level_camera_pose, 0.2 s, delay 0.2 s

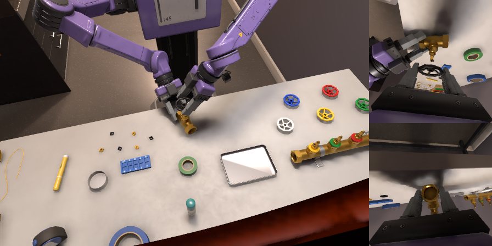R -58 706 508, 38 64 -67, 87 0 49, 43. L -37 603 476, -56 82 -14, 25 0 -97, 58. Camera 731, -5 83 55, 100 6 0
R486677377538564433587500549043 L491651369444582486525500403058

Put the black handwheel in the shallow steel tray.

R486677377538564434587500549033 L506651356450582472549500413048
